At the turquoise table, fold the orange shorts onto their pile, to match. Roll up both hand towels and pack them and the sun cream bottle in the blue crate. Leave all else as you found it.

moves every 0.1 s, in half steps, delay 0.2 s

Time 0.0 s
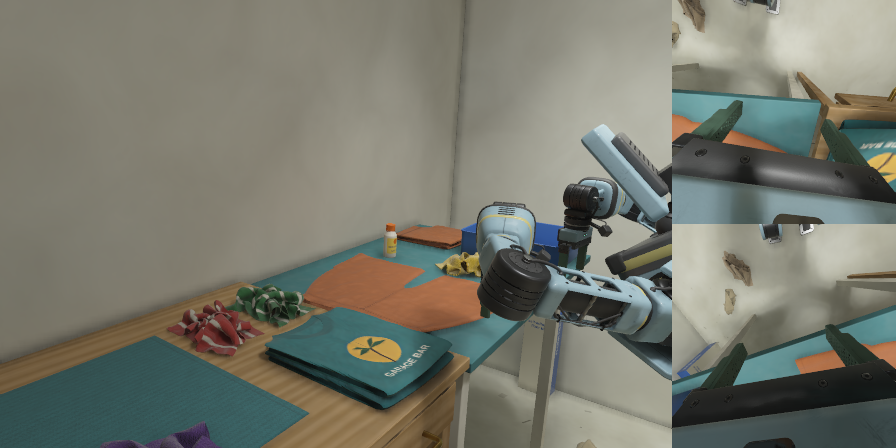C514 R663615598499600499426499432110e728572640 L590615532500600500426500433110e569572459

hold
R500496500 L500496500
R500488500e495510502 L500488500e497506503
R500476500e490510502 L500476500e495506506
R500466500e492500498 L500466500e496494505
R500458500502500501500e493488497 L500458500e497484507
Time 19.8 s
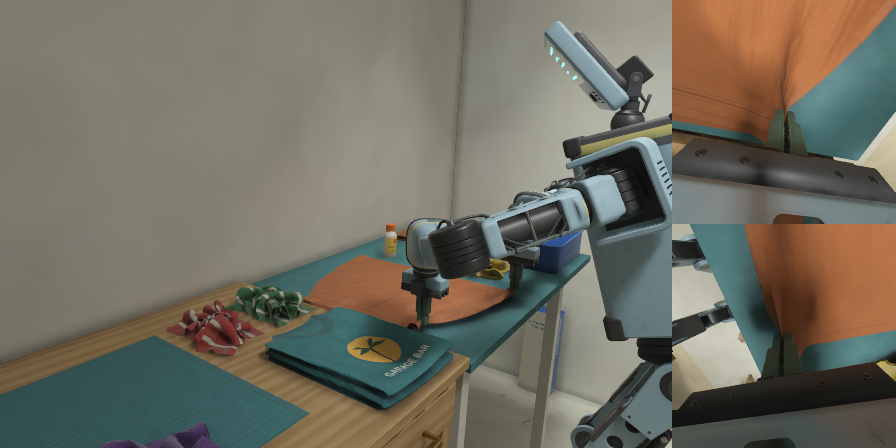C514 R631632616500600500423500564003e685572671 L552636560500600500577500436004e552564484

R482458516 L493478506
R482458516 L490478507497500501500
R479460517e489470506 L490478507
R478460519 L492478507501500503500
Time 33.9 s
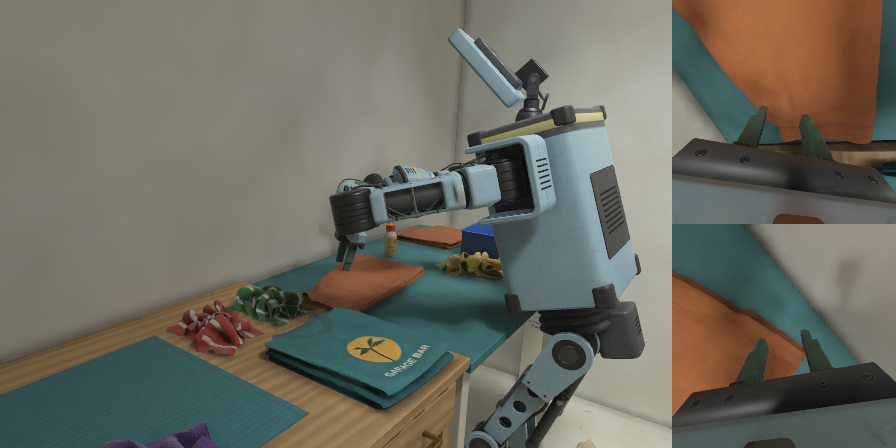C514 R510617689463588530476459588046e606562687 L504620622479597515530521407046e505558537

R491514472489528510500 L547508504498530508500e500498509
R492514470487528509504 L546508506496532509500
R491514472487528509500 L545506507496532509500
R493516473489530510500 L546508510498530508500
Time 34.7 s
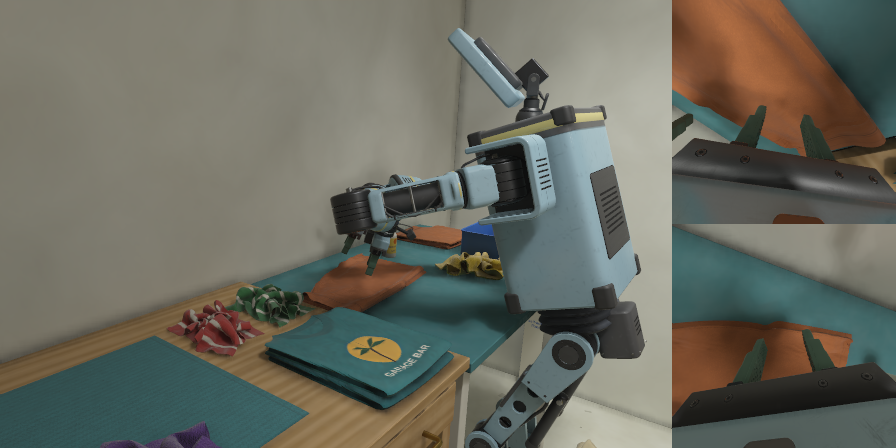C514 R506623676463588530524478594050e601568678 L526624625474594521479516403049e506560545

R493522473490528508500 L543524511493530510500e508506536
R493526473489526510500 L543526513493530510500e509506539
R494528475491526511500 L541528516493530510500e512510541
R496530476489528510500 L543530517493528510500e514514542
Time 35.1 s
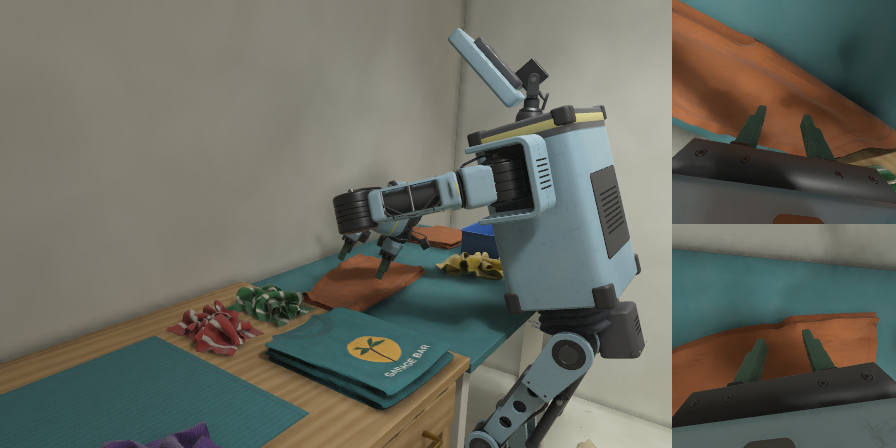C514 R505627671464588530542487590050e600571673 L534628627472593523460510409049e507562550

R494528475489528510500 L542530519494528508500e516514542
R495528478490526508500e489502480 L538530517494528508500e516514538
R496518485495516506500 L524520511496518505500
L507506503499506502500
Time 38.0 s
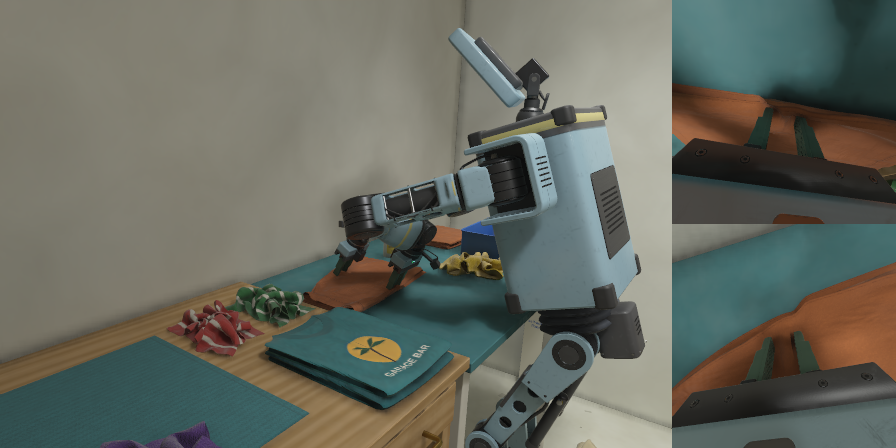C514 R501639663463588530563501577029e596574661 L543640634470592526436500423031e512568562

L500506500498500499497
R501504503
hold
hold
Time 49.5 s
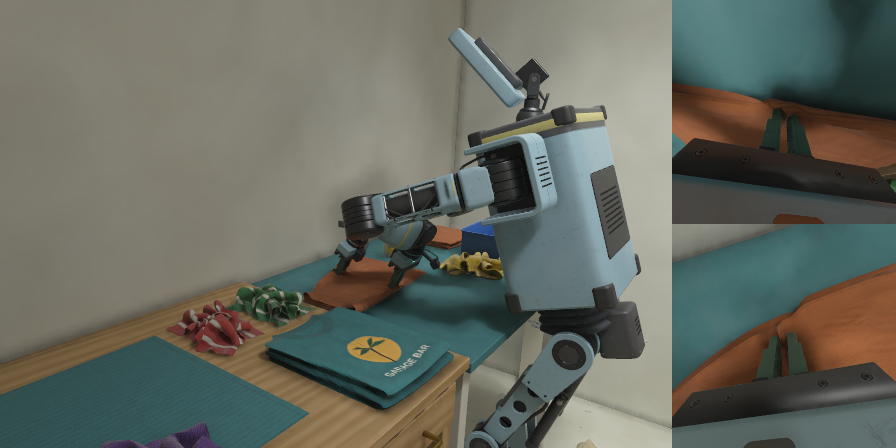C514 R501639664463588530564500577018e596574661 L543640634469592525436500423010e512568563

hold
hold
hold
hold
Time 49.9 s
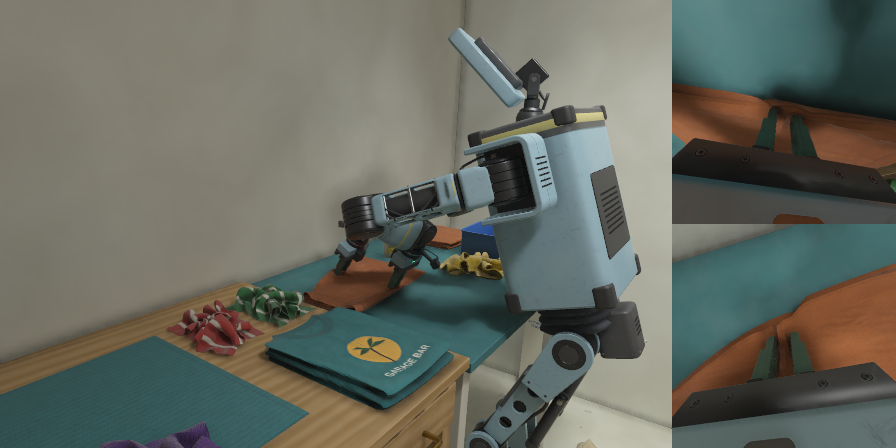C514 R501639664463588530563500577019e596574661 L543640634469592525436500423020e512568563

R501504503500500500511 L498506499498500499510
hold
R500504500
hold
R500502500501500498510 L498504499500500500511
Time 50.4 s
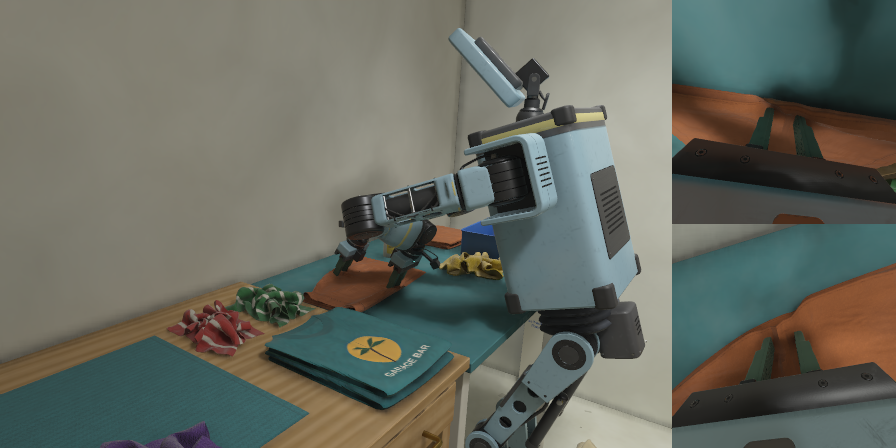C514 R501639664463588530563500577030e596574661 L543640634470592525436500423029e512568563

hold
hold
hold
R499502502498500499511 L501504498500500500511
hold
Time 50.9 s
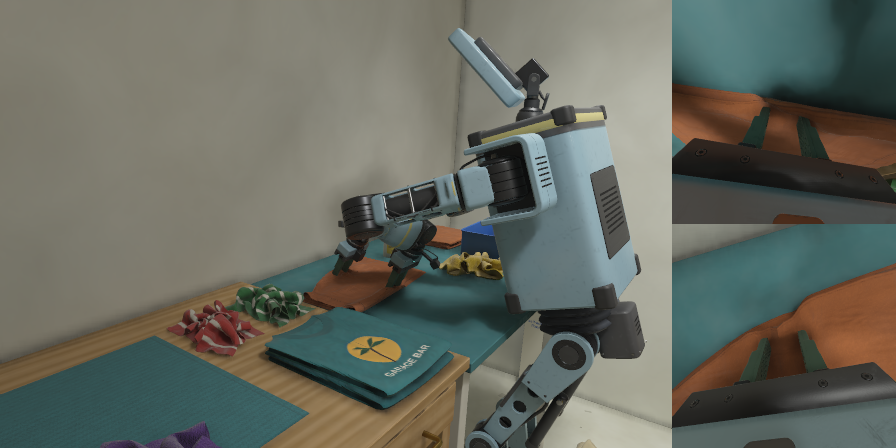C514 R501639664463588531563500577040e596574661 L543640634469592525436500423039e512568563

R500502500 L498504499
hold
R500498500503494499500 L501500498496506498500
R502494501507484494500 L501494498491518500500e495478506
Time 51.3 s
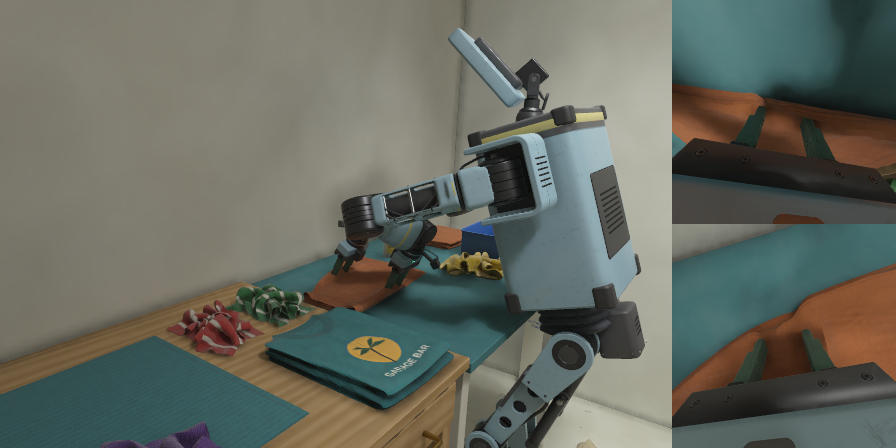C514 R501639664463588530563500577050e595574661 L543640634469592525436500423049e512568563

R503488503510476492500 L502486496488528501503
R505480504510474492500 L503478497486532502500
R505476502510474492500 L503474497486532502500
R505474502511474490500 L503470497486532502500
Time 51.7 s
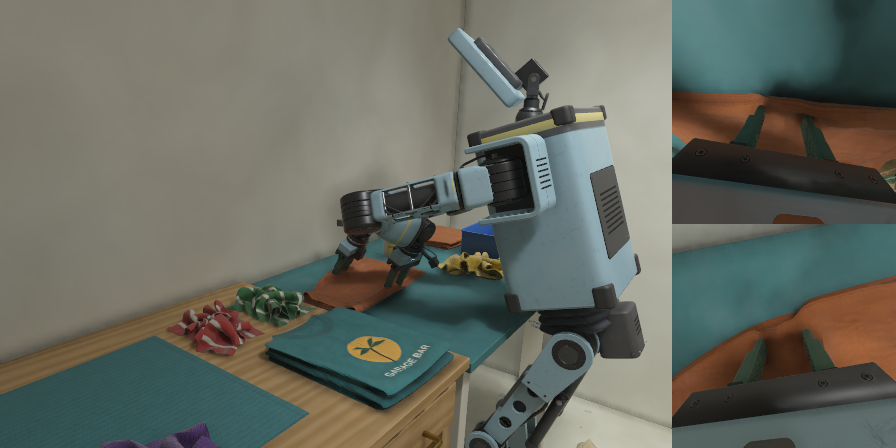C514 R501638664463588530555495583051e596573663 L543639633472593524427496431053e511564563

R507476503511474490500 L503474497486530502500
R507478503509474491500 L503482497486530502500
R508482506509476491500 L503490497488532501500e497474507
R506484505509476491500 L503496499489532499500e497476503
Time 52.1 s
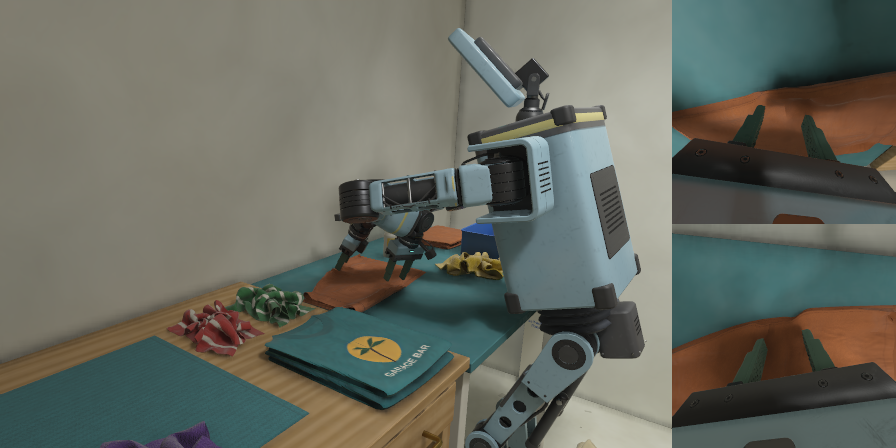C514 R503632664463588530537484591051e597571667 L544633633475595521414488451052e509557565

R505488502507476490500 L503500499491530500500
R505488502507476490500 L503502499491530500500
R507492503507476490500 L503504497492532498503
R507490503509476491500 L501502498492532498500
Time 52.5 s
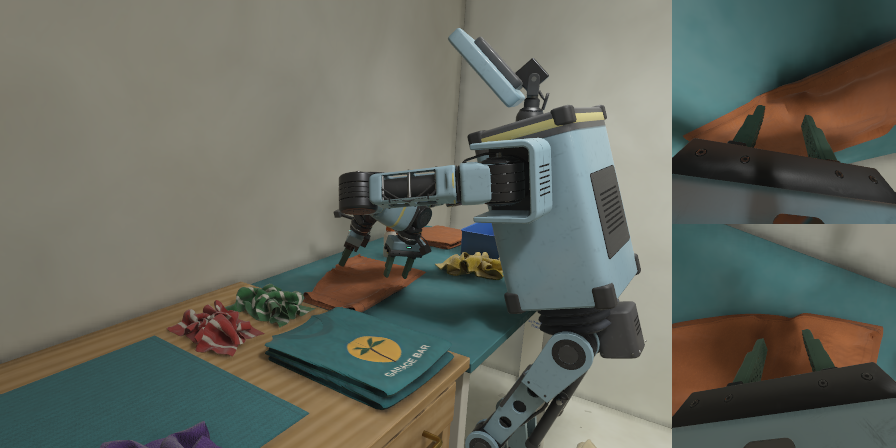C514 R504628666463588529516475596051e598568672 L544631633480596518404484476052e509552566

R507490503509476491500 L502500496491530500500
R507490503507476490500 L503500499491530500500
R506490505507478490500 L503502499492530498500e499484506
R507492503507476490500 L501504498492530498500
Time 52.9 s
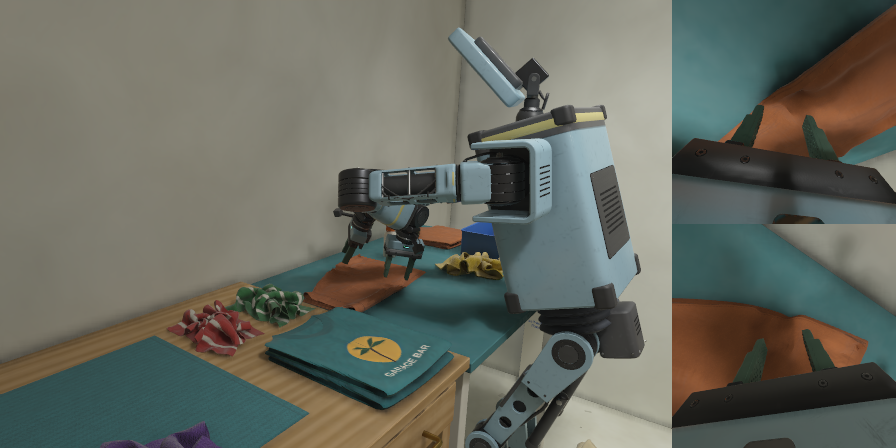C514 R506626666464589528499469595051e598566674 L545632632484597517401484497055e509551565

R507494503507476490500 L502502496491532500500
R506492505507476490500 L503502497491532500500
R506492505507476490500 L503504499491530500500
R506494505506476492500 L503504499492530498500
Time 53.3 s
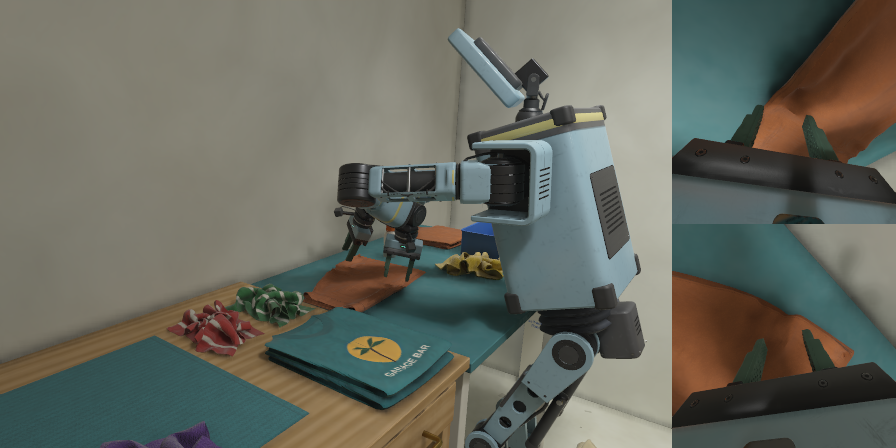C514 R507625667466590527480465592051e599564676 L545632632488598514403485521055e508548567

R506496505508476493500 L501504498492532498500
R508498506509478491500 L501504498491532500500
R509498504507476490500 L502506496491530500500
R508498506507476490500 L501506498491530500500e504490511
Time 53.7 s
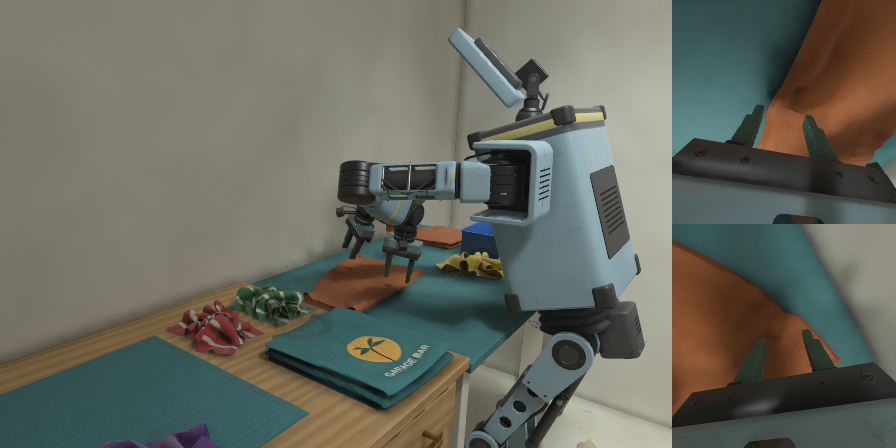C514 R509623668467591526460461583051e600562679 L546633631491599510412488547055e509546568

R505498504506482492500 L501506498492524498500
R502500501
hold
R500500500500500500500
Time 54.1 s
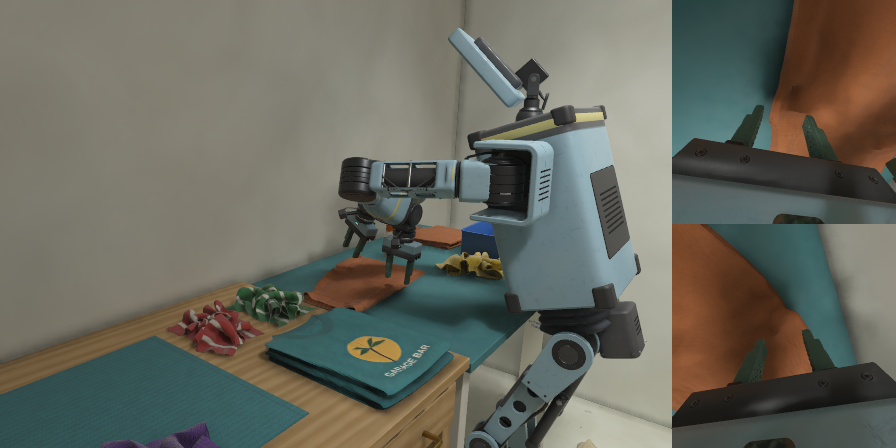C514 R510622669469591526446461574051e600561679 L546634631493600505423491563055e510545570

R500500500
L500504500
L497512501
L497518501
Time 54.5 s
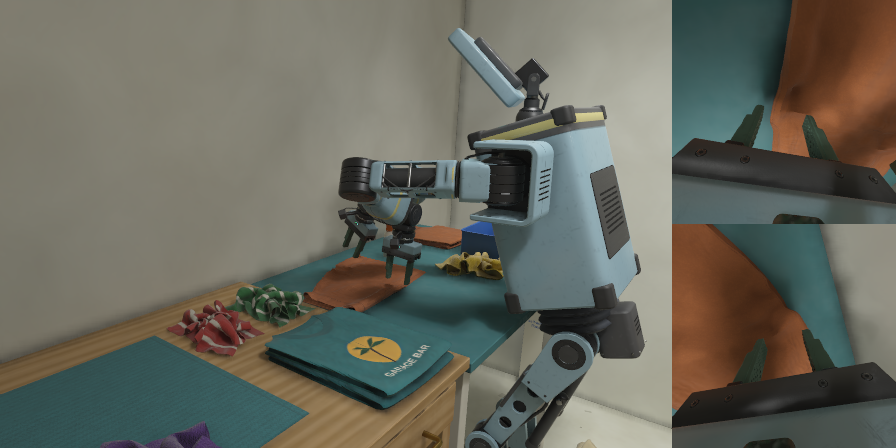C514 R510623669469592526446461574051e600561680 L546634631493600505423491563055e510545570

L497520501
L497520501
L497520501502502501500
L498520499
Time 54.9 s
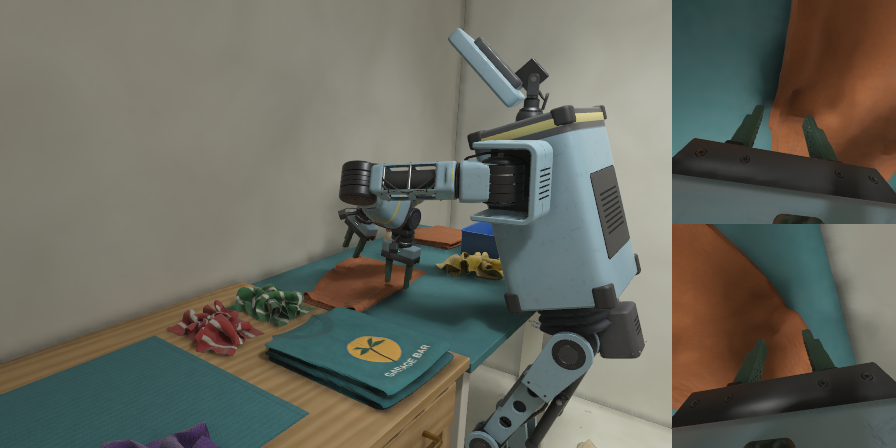C514 R510623669469592526446461574051e600561679 L545638631493600505423491563055e510547570

L498520499
L497514501
L499508502
hold
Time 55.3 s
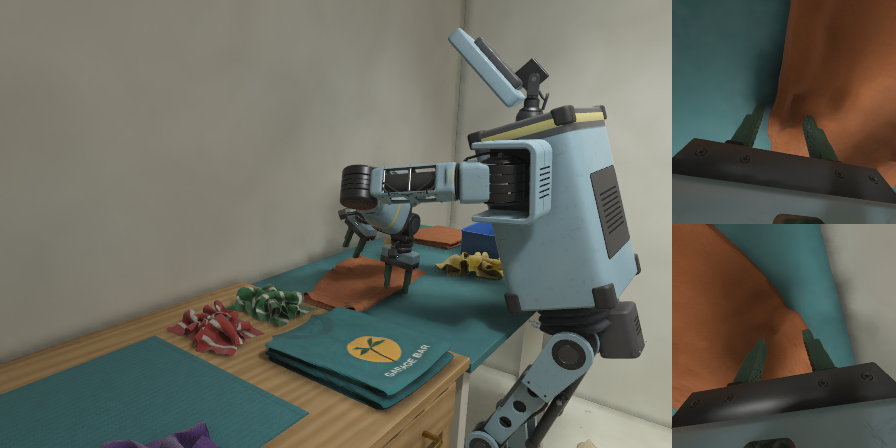C514 R510623669469591526446461574051e600561679 L545641631493600506424491564056e510550570

hold
hold
L497508503501498503495
L496508505501498503489
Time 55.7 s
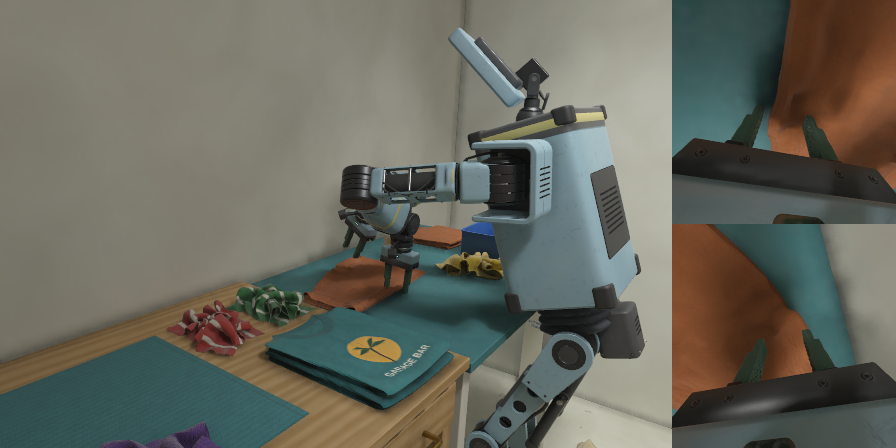C514 R510623669469592526446461574051e600561679 L545641631494600506424491564055e510550570

L491506509
L490506508502500501492
L490506508
L493504506502500501492
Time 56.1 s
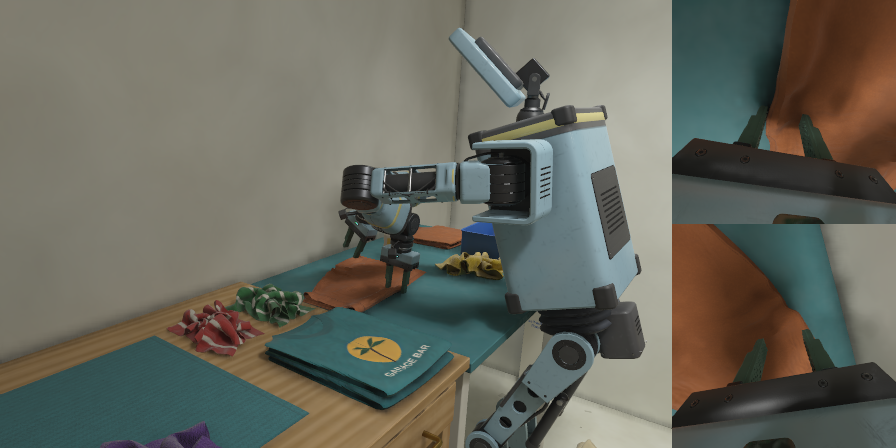C514 R510623669469592526446461574051e600561679 L545642631493600505423492564039e511550571

L493504506
L494504504500500500494
L494504504
L494504504499498502492
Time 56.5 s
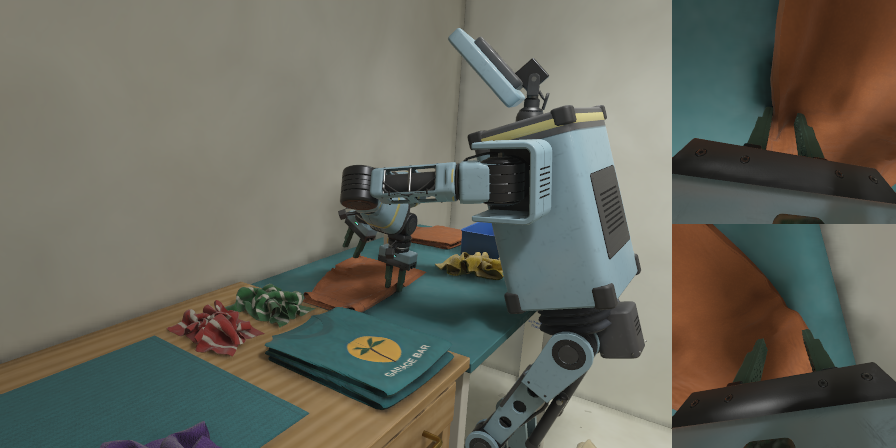C514 R510623669469592526446461574051e600561679 L543642633493600506424491564027e510550571

L494504504
L496504505500500500493
L494504504
L494504504
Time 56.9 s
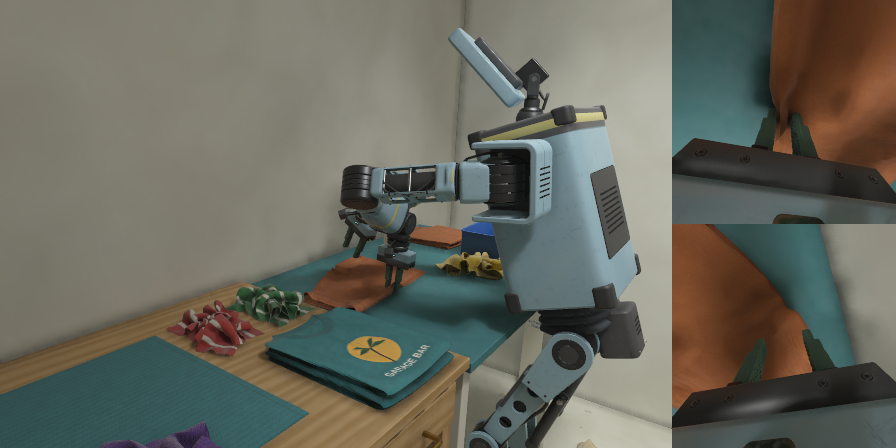C514 R510623669469591526446461574051e600561679 L542641633492600506423490563016e511550571

L497504503
hold
L500504500500500500493
L500504500500500500493
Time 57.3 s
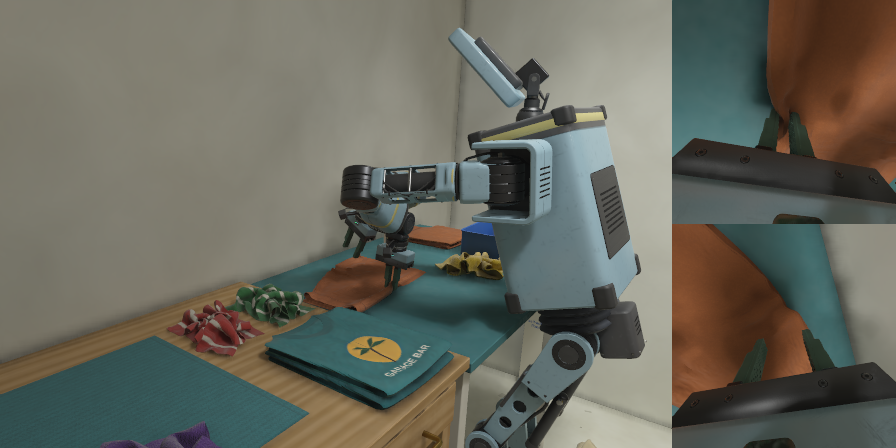C514 R510623669469592526446461574051e600561679 L541641634493600506423491564015e511550571

L500506500500500500495
hold
hold
hold
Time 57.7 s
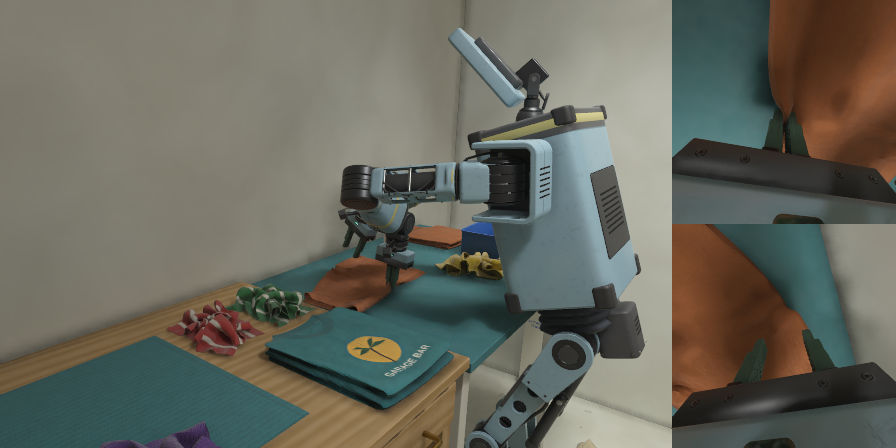C514 R510623669469592526446461574051e600561679 L541641634492600506423490563005e511550571

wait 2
R502502496499498497500 L503500497
R502502492499494497500 L507494494e499490502
R502504490500494496500 L510492492
R505504489498494495500 L513494491
R506504487495494491500 L514498489
